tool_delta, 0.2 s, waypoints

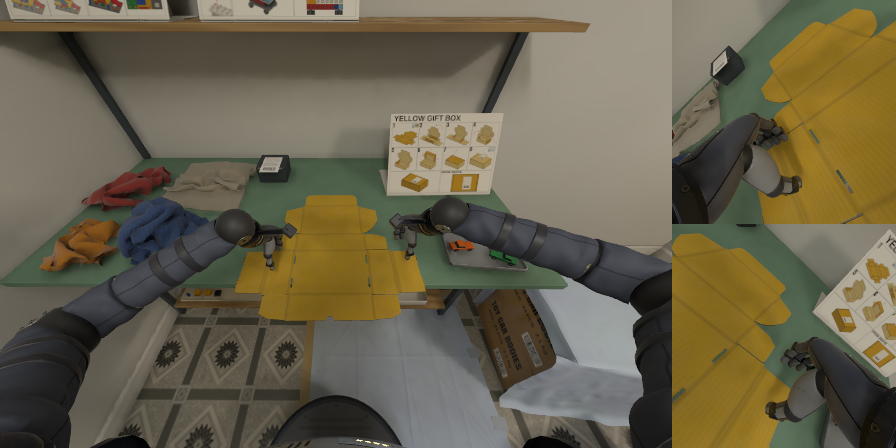R 198 517 416, -4 100 -9, -11 9 99, 64, tips 15 7 124, 21 85 126, 4 87 125, -12 87 122, -28 89 109. L -177 529 387, 3 99 -12, -3 -12 -99, 59, tips 15 -9 124, 21 -81 126, 4 -84 125, -12 -85 122, -27 -87 109. Base. Head 0 46. Camera 573, 0 72 70, 100 0 0

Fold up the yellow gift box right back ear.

R502525492478510469501t500500500i500501500m500500500r500501500l500500500 L595528508506502503501t500499500i500498500m500499500r500500500l500500500 E505501
